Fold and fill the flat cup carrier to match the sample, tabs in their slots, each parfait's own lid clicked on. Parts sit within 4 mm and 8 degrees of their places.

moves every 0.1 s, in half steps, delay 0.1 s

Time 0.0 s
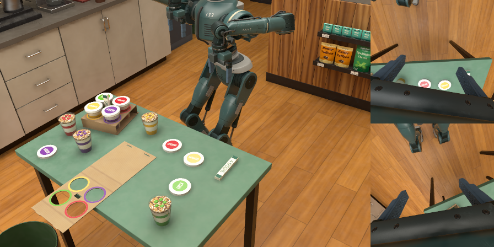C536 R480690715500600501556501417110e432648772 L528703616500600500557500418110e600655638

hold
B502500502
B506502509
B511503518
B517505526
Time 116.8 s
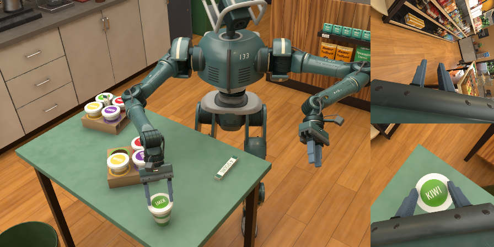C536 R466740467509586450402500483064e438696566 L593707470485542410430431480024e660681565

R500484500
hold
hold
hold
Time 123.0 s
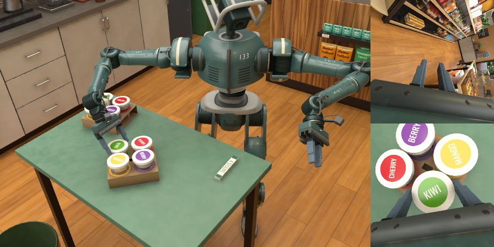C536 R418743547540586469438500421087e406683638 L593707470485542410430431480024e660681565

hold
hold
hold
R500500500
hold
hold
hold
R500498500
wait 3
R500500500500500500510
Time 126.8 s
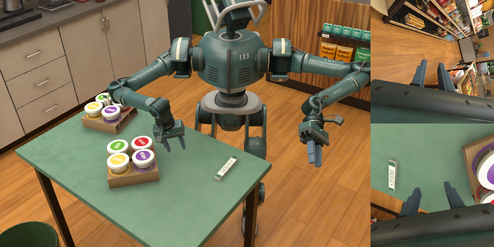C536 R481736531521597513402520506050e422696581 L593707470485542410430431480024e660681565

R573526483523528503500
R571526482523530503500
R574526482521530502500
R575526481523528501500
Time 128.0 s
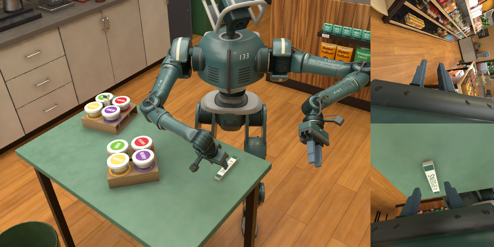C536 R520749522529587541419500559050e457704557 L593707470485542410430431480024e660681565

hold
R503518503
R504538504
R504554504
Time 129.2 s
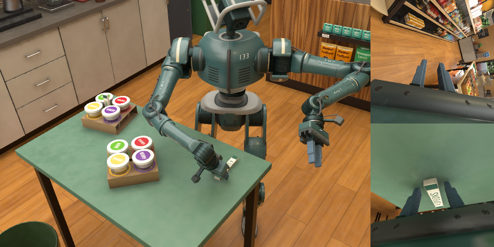C536 R521764523530587540419500559050e458710559 L593707470485542410430431480024e660681565

hold
hold
hold
hold
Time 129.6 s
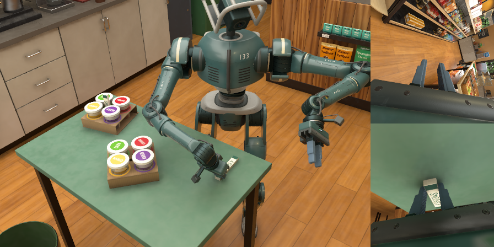C536 R521764523530587540419500559025e458710559 L593707470485542410430431480024e660681565

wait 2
R499480501
R496458501497498500500
R476438504489496503500
R455424507480492505500
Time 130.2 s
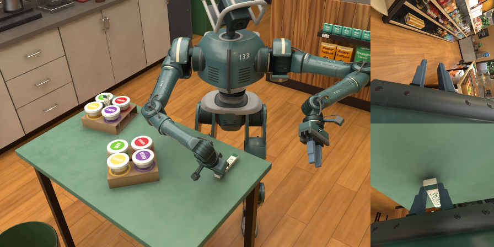C536 R521760523529587539419501559025e457708559 L593707470485542410430431480024e660681565

R438418510473488506500
R429418512469486508500
R425418514466486508500
R426418512466488508500
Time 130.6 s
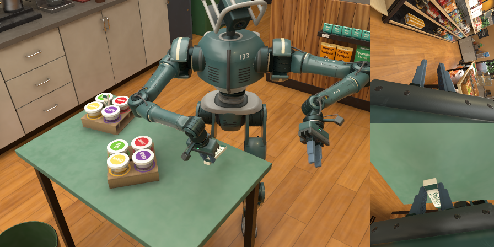C536 R508743525523594524415508551025e442699563 L593707470485542410430431480024e660681565

R426418512469488508500
R426418512469486508500
R425418511467486509500
R425422511466486508500
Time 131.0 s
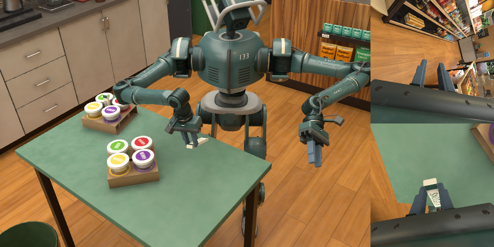C536 R492725527516599501410514540025e428690573 L593707470485542410430431480024e660681565

R423432512466486508500
R422444514464486509500
R423458512466486511500
R423470512467486509500
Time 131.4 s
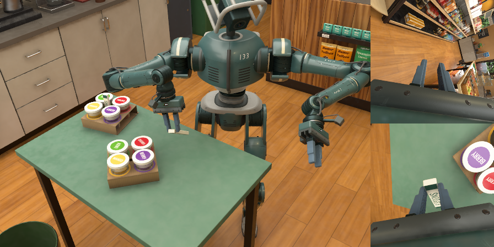C536 R476710530511597477405517526025e416684588 L593707470485542410430431480024e660681565

R422484514466486508500
R422492514464486509500
R422496514464486509500
R422496514466486508500
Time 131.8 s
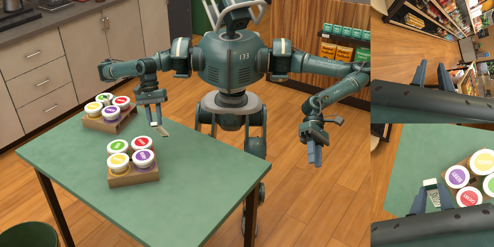C536 R459706533509588453402516512025e407685610 L593707470485542410430431480024e660681565

R422496514466486508500
R423496515466486508500
R425496517466486508500
R423494515464486509500e527474612
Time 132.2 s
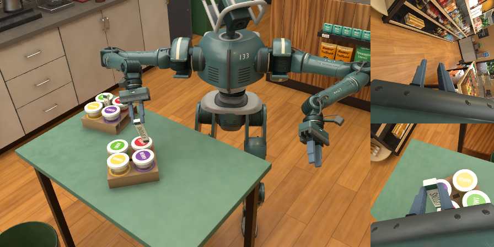C536 R443705536510574433401512498025e406681639 L593707470485542410430431480024e660681565

R428498514466486508500e529484591
R435502513469488508500e527490569
R452510510476492507500e520494547
R470514506483496505500e512502527
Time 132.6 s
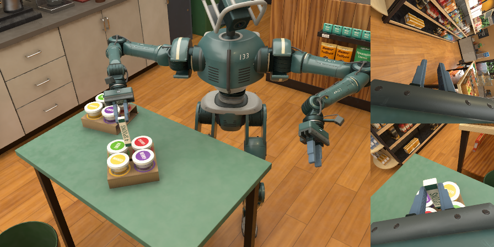C536 R427705539514556418401504486025e412677658 L593707470485542410430431480024e660681565

R489512503491498503500e505504511
hold
hold
hold
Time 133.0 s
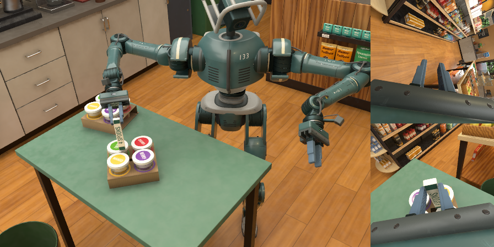C536 R423707540514550414401500484025e414678662 L593707470485542410430431480024e660681565

R510490499500498500500
R520484498
R530498496
R535522497
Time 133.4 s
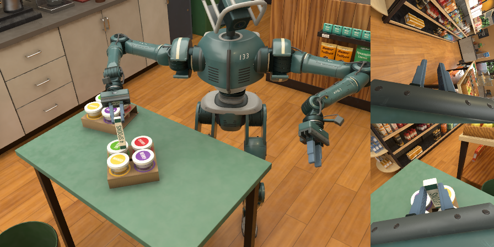C536 R425705540515550414401500483025e413678662 L593707470485542410430431480024e660681565

R526542498
R514554500
R506548500
R503534500
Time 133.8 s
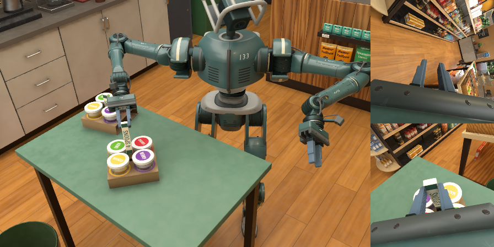C536 R431713539515550414401500483025e413676660 L593707470485542410430431480024e660681565

hold
R500504500
hold
hold
hold
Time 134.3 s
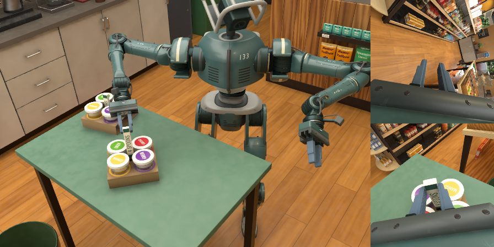C536 R431717539515550414401501483025e412676659 L593707470485542410430431480024e660681565

R500500500
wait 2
R500510500
R500518500499500501500
R500522500
R500520500
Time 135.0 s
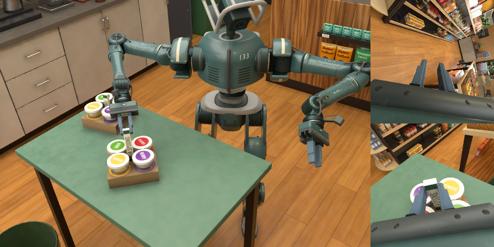C536 R431720539515549414401500483025e412676659 L593707470485542410430431480024e660681565

R500516500
R500516500
R500518500
hold
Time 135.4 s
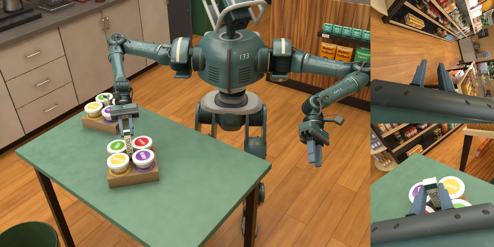C536 R431722539514548414401500483026e412677658 L593707470485542410430431480024e660681565

hold
hold
R499500501
R500492500
R500486500
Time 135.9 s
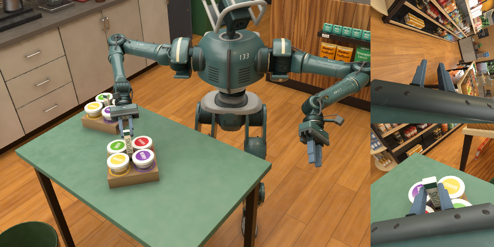C536 R431722539514549414401500483025e412677658 L593707470485542410430431480024e660681565

R500484500
R500490500
hold
R500498500
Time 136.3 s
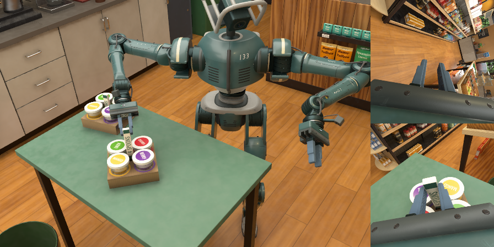C536 R431720539514549414401500483025e412676659 L593707470485542410430431480024e660681565

hold
hold
R499500501503500500500
R499502501506502503500
R499502501507502504500
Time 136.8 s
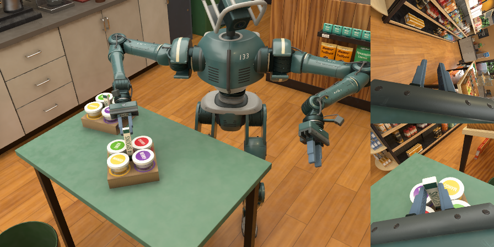C536 R431719539515550414401500483025e412676659 L593707470485542410430431480024e660681565

R500502500506502503500
R499504501506502503500
R500510500504500502500
R500514500503500500500
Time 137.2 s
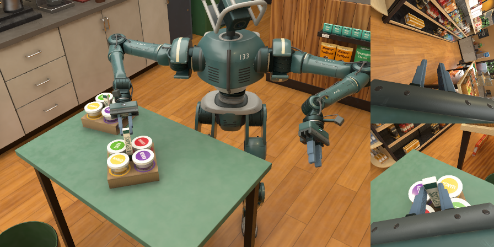C536 R431720540512554417401498485025e412676658 L593707470485542410430431480024e660681565

R500516500
R500516500
R500514500
R499516501
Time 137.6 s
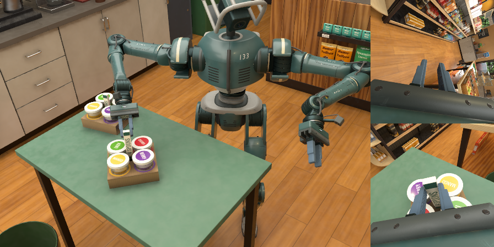C536 R431722539512555417401498485025e411677657 L593707470485542410430431480024e660681565

hold
hold
hold
R500500500
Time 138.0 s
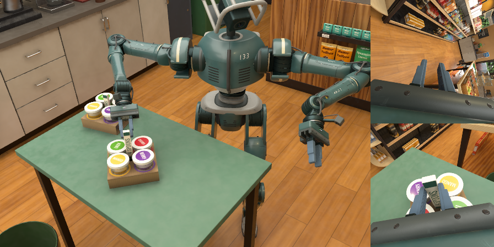C536 R431723539512554417401498485025e411677657 L593707470485542410430431480024e660681565

R500492500
R500486500
R501484501
R500488500
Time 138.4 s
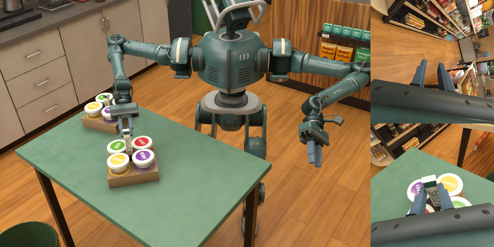C536 R431722539512555417401498485025e411676657 L593707470485542410430431480024e660681565

hold
hold
hold
R499506501499500501500
R499512501
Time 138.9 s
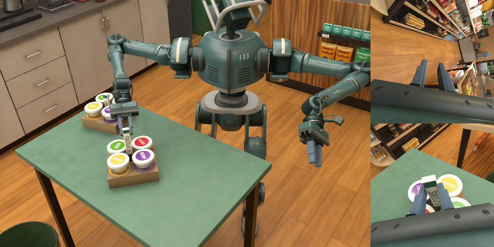C536 R431721539512555417401498485025e412676658 L593707470485542410430431480024e660681565

R499516501497500500500
R499516499
R500516500
R500516500
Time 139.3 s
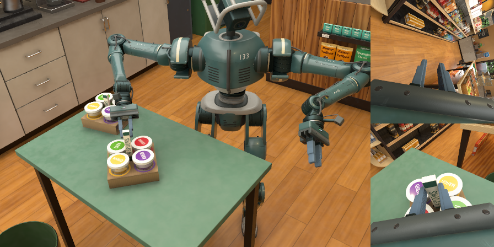C536 R430723539512553416401497485025e412676657 L593707470485542410430431480024e660681565

hold
hold
hold
hold
R500502503
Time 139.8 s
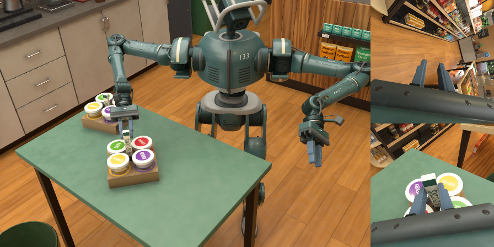C536 R430724539512553416401497485025e411677657 L593707470485542410430431480024e660681565

R500494503
R500486500
R500482500
hold
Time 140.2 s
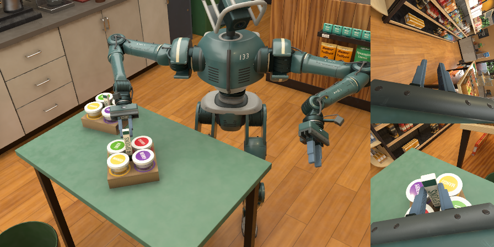C536 R430723540512554416401498485025e412676658 L593707470485542410430431480024e660681565

hold
hold
R501504501
R501510504
R500514503497500500500
